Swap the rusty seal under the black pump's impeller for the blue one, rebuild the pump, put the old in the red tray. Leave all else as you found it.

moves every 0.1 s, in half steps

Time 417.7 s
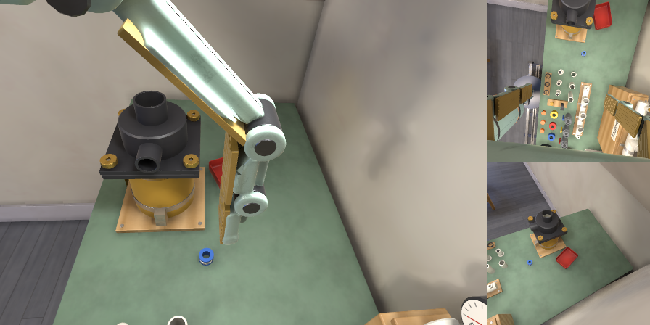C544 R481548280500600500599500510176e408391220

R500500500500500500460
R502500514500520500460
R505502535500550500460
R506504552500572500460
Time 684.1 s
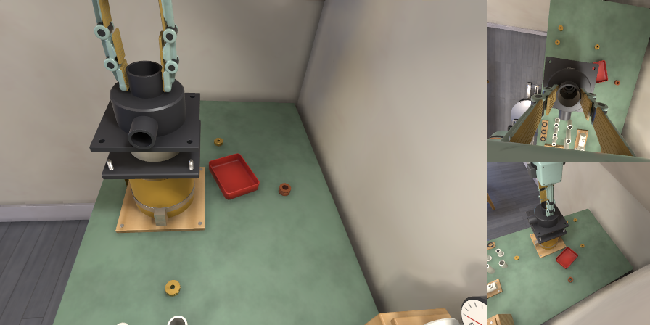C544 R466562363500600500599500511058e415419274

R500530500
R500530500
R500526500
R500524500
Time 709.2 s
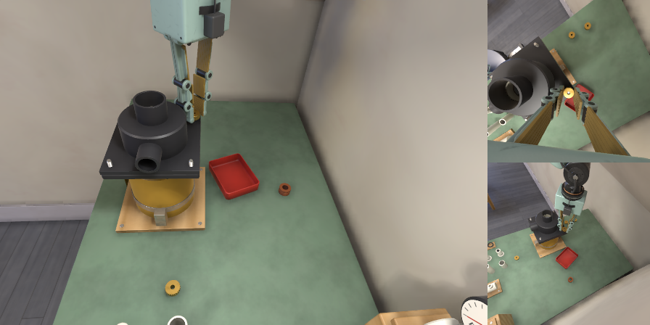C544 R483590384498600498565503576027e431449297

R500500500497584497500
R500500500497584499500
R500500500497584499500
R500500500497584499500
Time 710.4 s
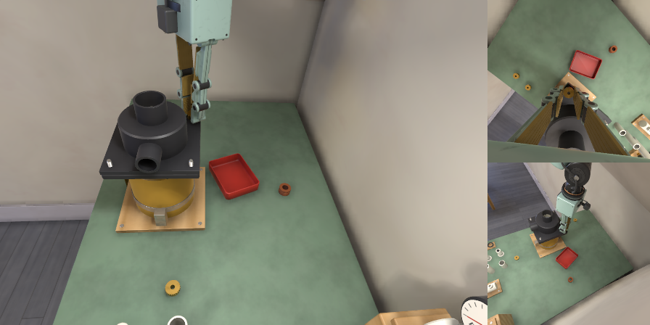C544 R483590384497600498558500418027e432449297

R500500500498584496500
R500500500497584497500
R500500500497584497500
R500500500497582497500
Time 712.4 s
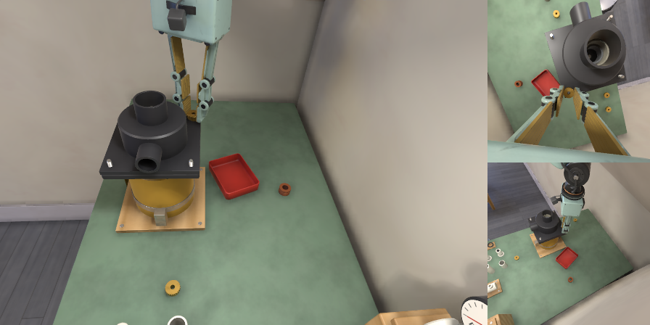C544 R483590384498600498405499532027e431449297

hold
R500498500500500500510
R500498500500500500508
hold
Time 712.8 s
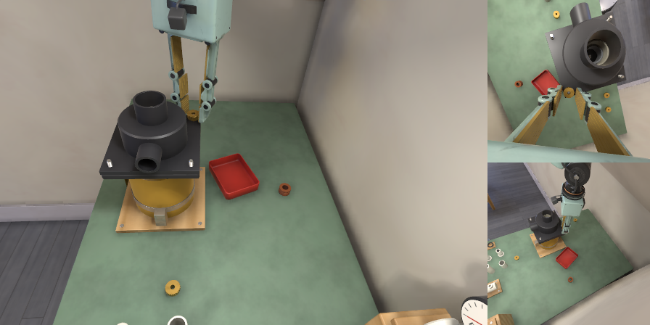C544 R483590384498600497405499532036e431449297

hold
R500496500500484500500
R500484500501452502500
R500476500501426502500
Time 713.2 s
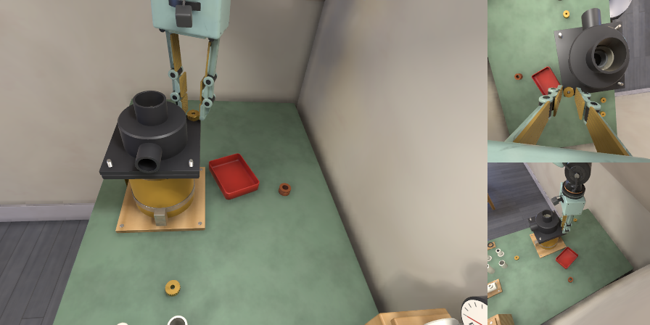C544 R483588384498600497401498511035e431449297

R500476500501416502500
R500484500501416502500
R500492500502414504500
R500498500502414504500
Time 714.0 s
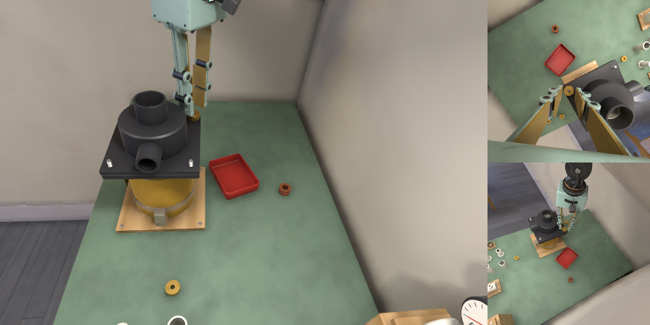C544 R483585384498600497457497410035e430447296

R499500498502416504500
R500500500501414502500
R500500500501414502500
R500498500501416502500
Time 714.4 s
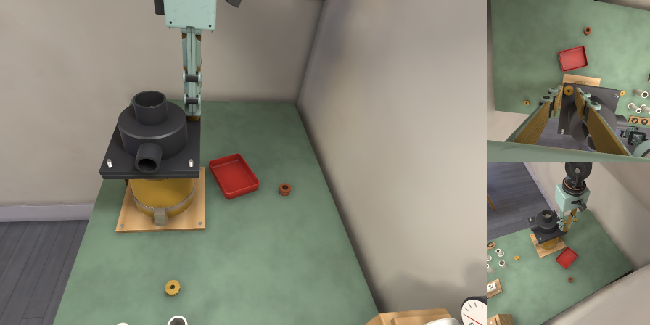C544 R483585384498600497510497401035e430447296

R500500500502416504500
R498500501502414504500
R500500500503414503500
R500500500503414501500
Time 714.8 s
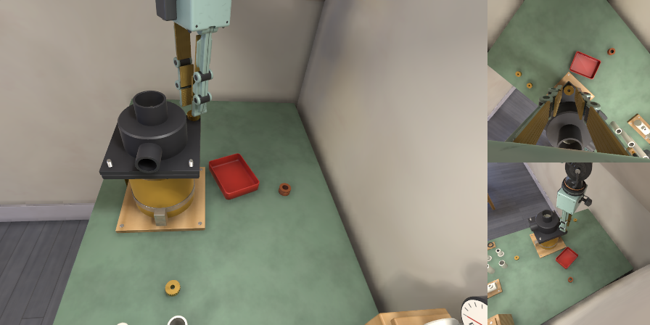C544 R483585384498600498571500430035e431447296

R502500499501416502500
R500500500501416502500
R500502500502416504500
R500500500503414503500
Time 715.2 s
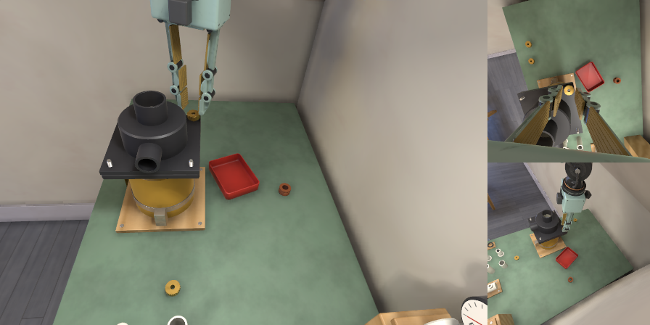C544 R483585384497600497599502484035e431447296

R500500500503414501500
R500500500501414502500
R500498500501416502500
R503502501502416504500
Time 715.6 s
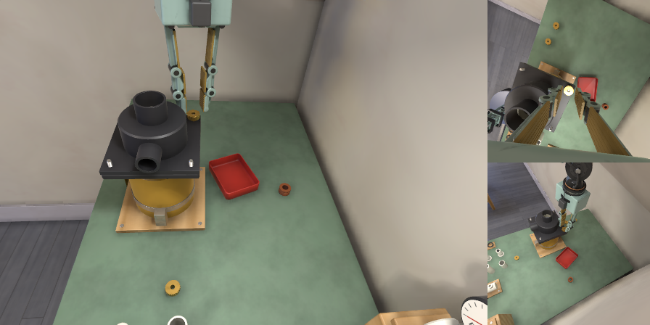C544 R483585384498600497590503544035e431447296

R499500498502414504500
R500500500503414501500
R500504500503414501500
R500508500503416501500
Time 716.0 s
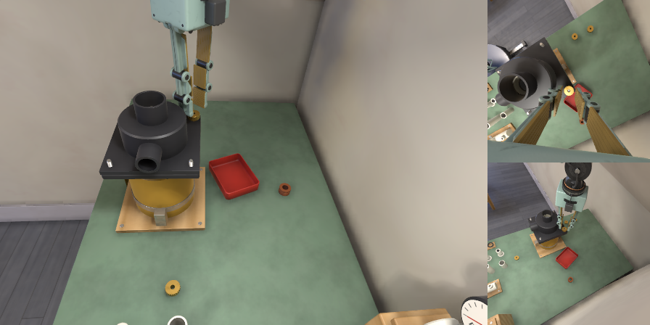C544 R483586384498600497547503588035e431447296

R500518500502416504500
R498526501502414504500
R500524500501430502465
R500514500500462500500
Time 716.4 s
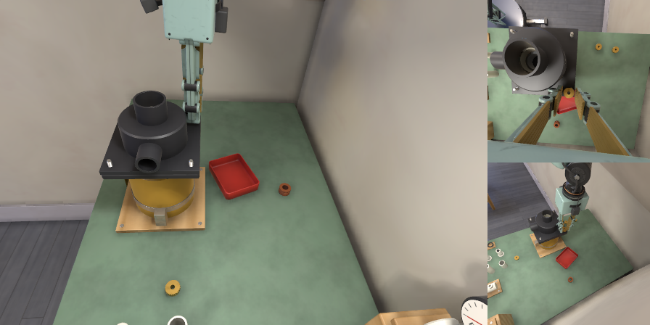C544 R483590384498600497496503600034e431449297

hold
hold
hold
hold
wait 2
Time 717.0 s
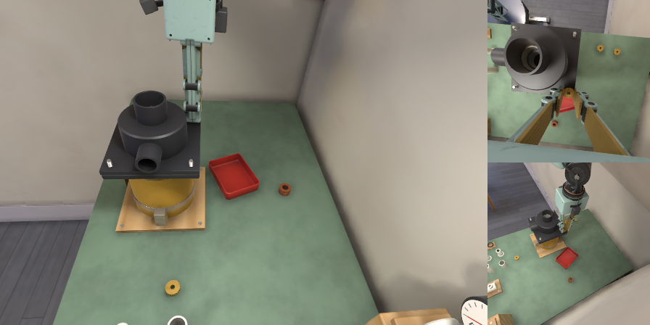C544 R483590384498600497494503600026e431449298

R500498500500534500500
R500500500499568498500
R500500500498586496500
R500498500498584496500
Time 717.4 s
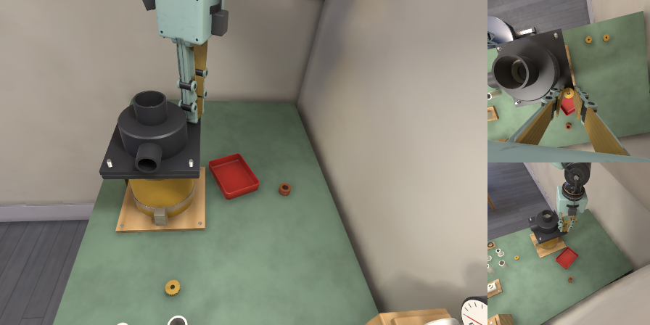C544 R483590384498600498533503594026e431449297

R500498500497584497500
R500498500497584499500
R500498500497584499500
R500500500497586499500
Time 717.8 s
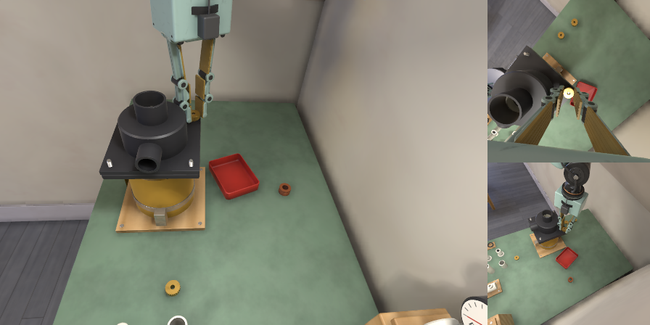C544 R483590384498600498581503559026e431449297

R500500500497586499500
R500500500497584499500
R500498500497584499500
R500498500497584497500
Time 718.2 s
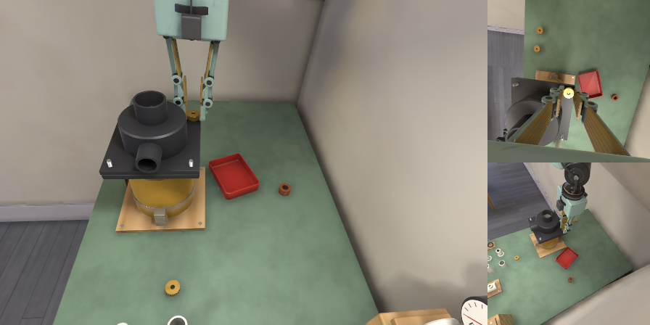C544 R483590384497600497600503501026e432449297

R500498500498584496500
R500498500498586496500
R500498500499584498500
R500500500499584498500
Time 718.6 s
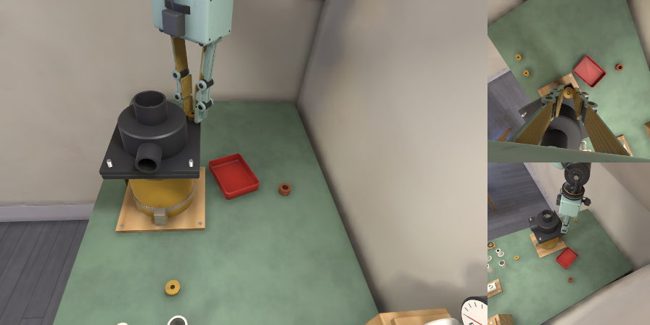C544 R483590384497600498583501444026e432449297

R500500500498584496500
R500498500497586497500
R500498500497586497500
R500498500497586497500
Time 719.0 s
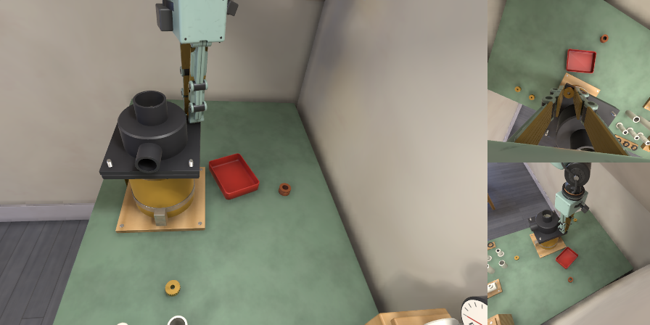C544 R483591384497600497535499406026e432449297

R500498500498584496500
R500500500497584497500
R500500500497584497500
R500500500497584497500
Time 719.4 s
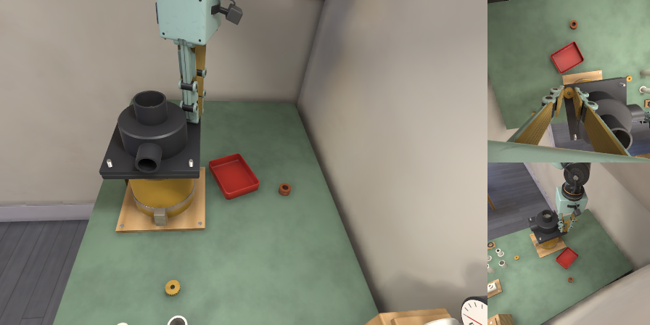C544 R483591384498600498475497403026e431449297

R500498500497586497500
R500498500497586499500
R500498500497586499500
R500498500497584499500
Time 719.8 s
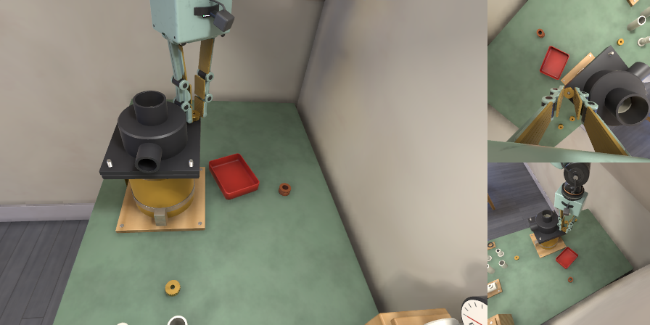C544 R483591384498600498424497435026e431449297

R500498500497584499500
R500500500497584499500
R500500500497582499500
R500500500497558499500
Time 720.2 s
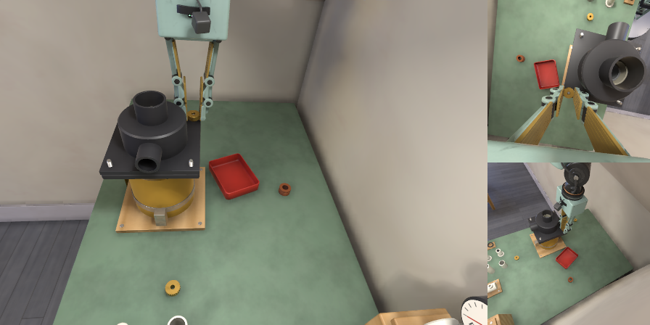C544 R483591384498600497401497489026e432449297

R500500500499528498500
hold
hold
R500500500500502500510
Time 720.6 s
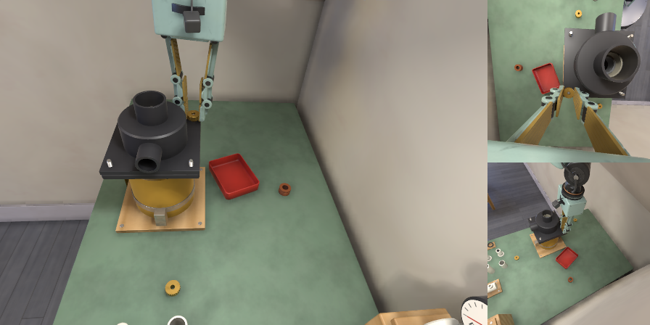C544 R483591384498600497400498500026e431449297

R500500500500502500508
hold
hold
hold
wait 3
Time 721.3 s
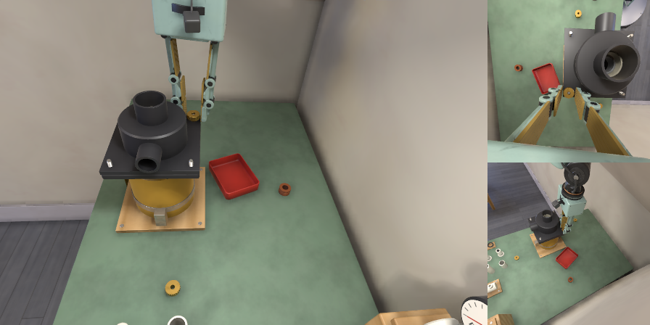C544 R483591384498600497400498501035e431449297

hold
hold
R500472500
R498444501500496500500
R492418506501476502500
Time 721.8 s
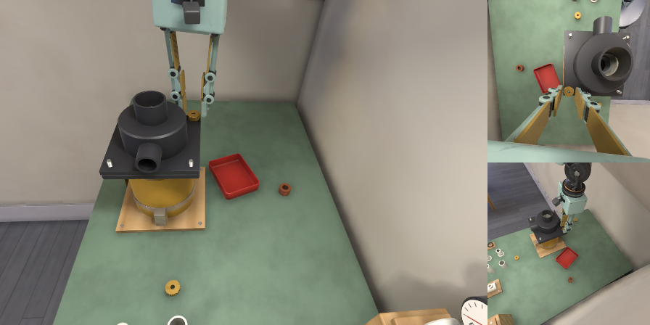C544 R483587384498600497400498501035e430447296

R482418513501454502509
R457434526501440502500
R430454538501432502500
R407490553500426500500
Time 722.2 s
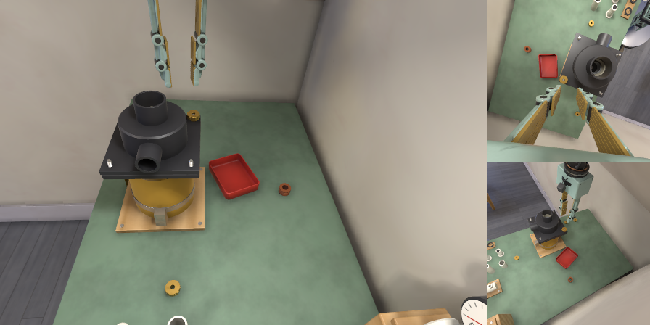C544 R474571389498600498407498462044e424441295

R399518559500420500500
R396540560501418502500
R401556558503416501500
R413576550503416503500
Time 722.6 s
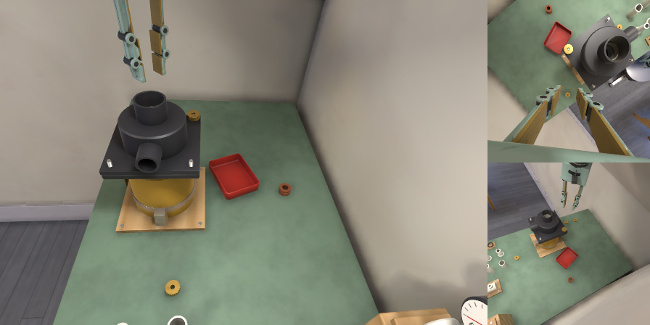C544 R454578401500600498444498417044e413445303

R425590543503416503500
R443606534503418503500
R455614527503418503500
R467622519505416502500
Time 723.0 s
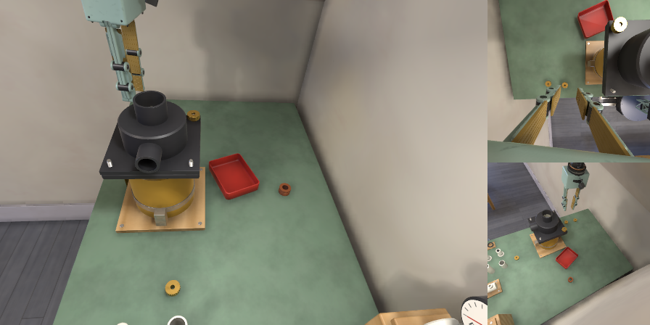C544 R441598409500600498501498400044e408456313

R476626515504416500500
R484624509504418500500
R491618504504424500500
R496598502503438501500
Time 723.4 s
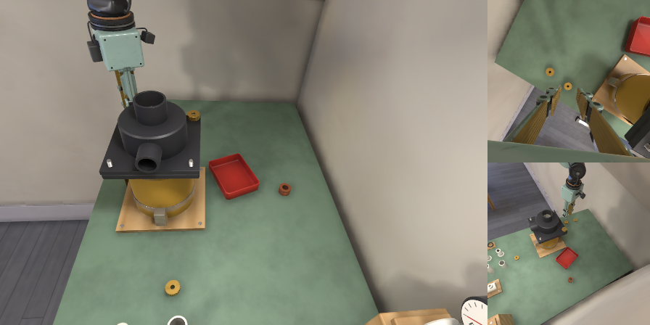C544 R437623411500600499556499417044e408469321

R498572501503454501500
R500538500503474501500
R501516497
hold
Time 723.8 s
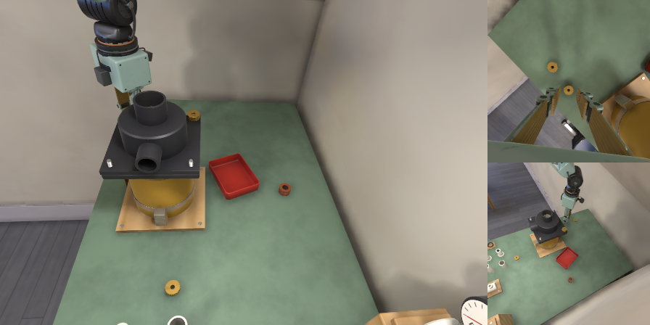C544 R437633411500600499573500432044e409475324

R500500500502500499500
hold
hold
hold
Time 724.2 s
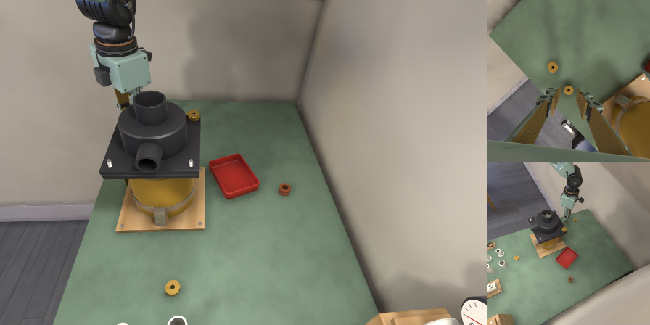C544 R437633411500600500573500432044e409474324

R500514500
R500528500
R500534500
R500526500
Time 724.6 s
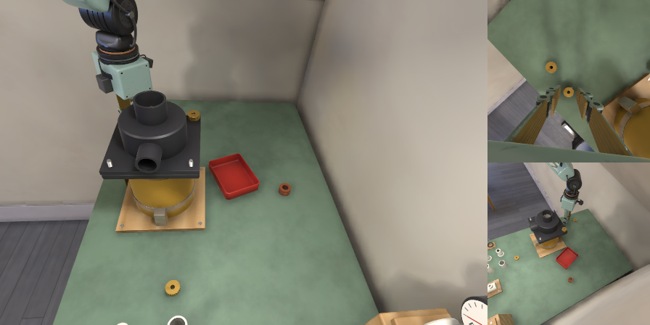C544 R437638411500600500573500432044e409477325

R500514500
hold
hold
hold
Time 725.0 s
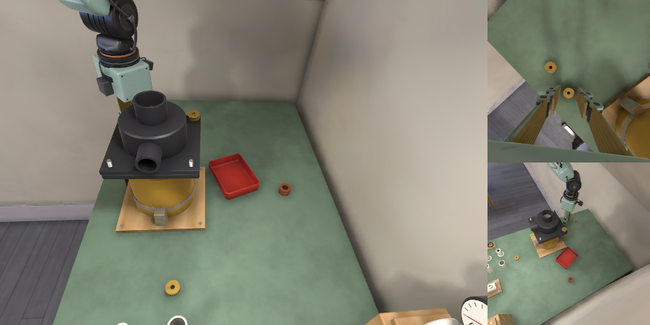C544 R437639411500600500573500432044e409478325

R500500500500500500460
R500500500500500500460
R500500500500500500460
R500500500500500500467
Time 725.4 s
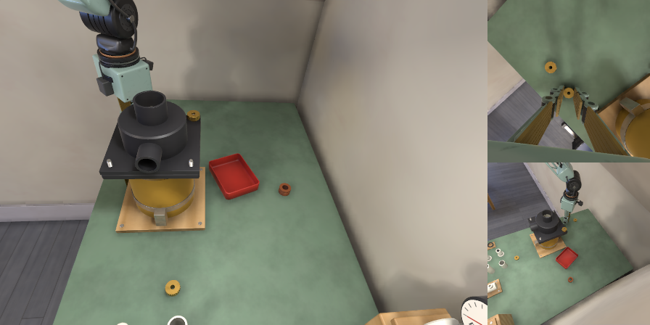C544 R437639411500600500573500432026e409478325

hold
hold
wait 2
R500476500500490500500
R500448500500476500500
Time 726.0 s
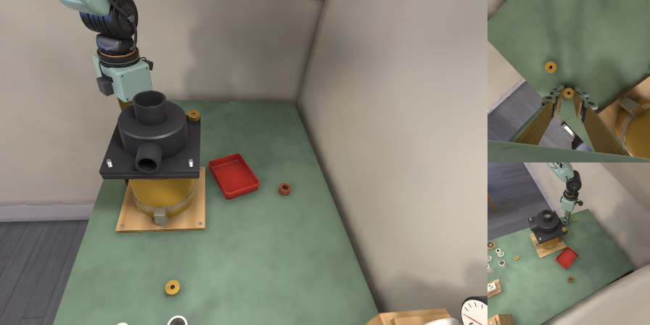C544 R437638411500600500575500434026e409477325

R501418497500454500500
R501404493500434500500
R501396488497424499500
R503392483497422499500
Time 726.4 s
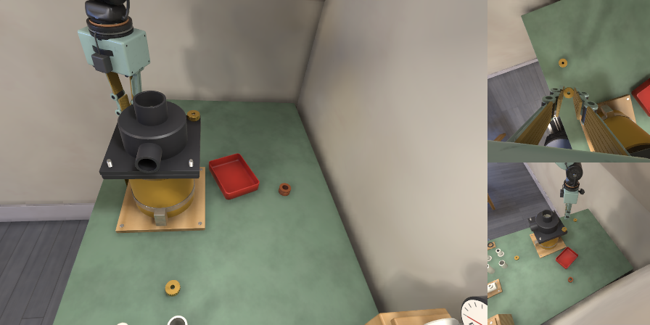C544 R437619410501600502596500471026e407464319

R505398476497424499500
R506400469498422501500
R509402461497422499500
R511408451497422499500
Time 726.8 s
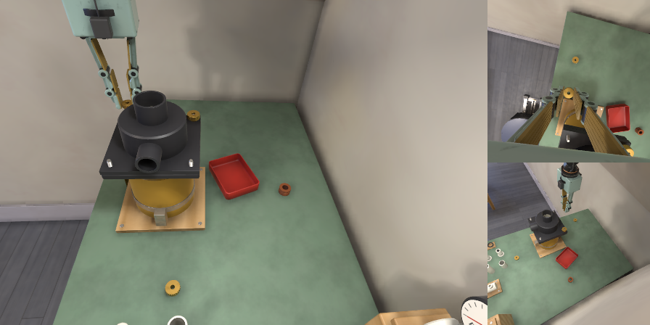C544 R438599404501600502597498526026e406449309

R512414440497422499500
R514420430497422499500
R516430423496422500500
R517436416495422498500
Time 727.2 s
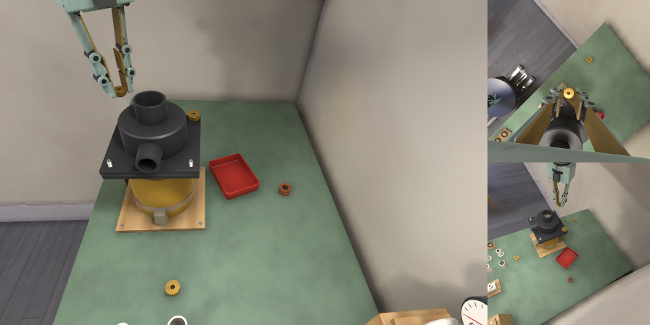C544 R440582390501600503567497574026e405432295

R519442410495422498500
R520446408495422498500
R519452406495422498500
R521458405495422498500
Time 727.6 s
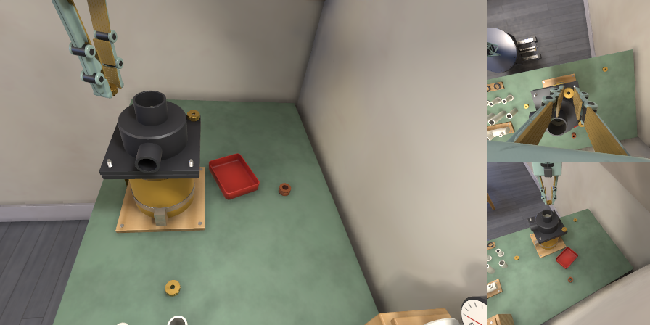C544 R444572374502600503524496597026e404419279

R520468403495424498500
R520480403495426498500
R519504410495430498500
R515528421495432498500
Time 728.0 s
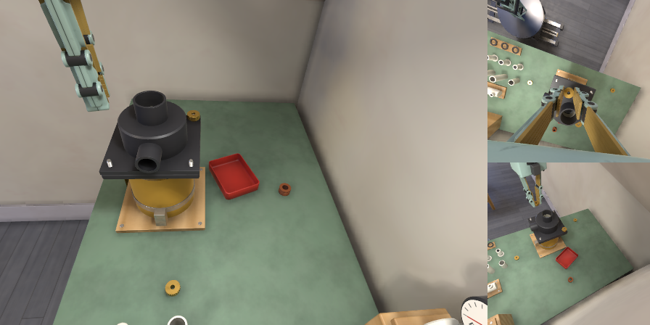C544 R448566352502600504464497593026e404409266

R512562444495432498500
R507582462495432498500
R505582482497450497500
R501564493499472498500
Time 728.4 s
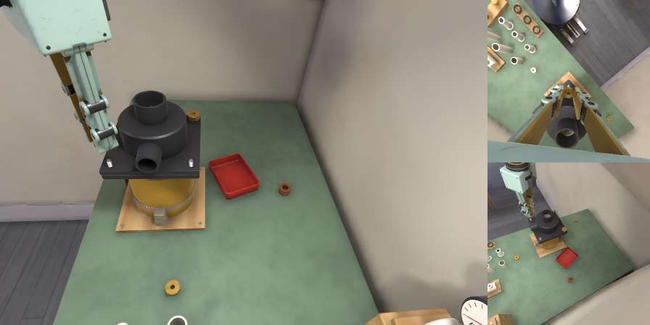C544 R449581344502600502427499568026e409412268

R499534498501488497500
hold
R500500500500500500500
hold
